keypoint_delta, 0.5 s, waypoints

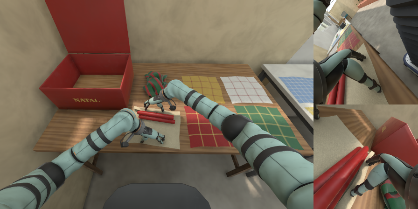R -14 578 428, -1 100 3, -99 -2 16, 81, tips 13 -10 103, 18 89 104, 3 90 105. L -23 586 243, 2 100 0, -100 2 0, 81, tips 13 11 103, 18 -88 105, 4 -90 105. Base. Head 0 46. Camera 1397, 0 78 63, 100 0 0

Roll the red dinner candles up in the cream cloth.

R500506500i500500500m500500500 L501503500497499499497501498t500500500i500499499m501502502 B500500500
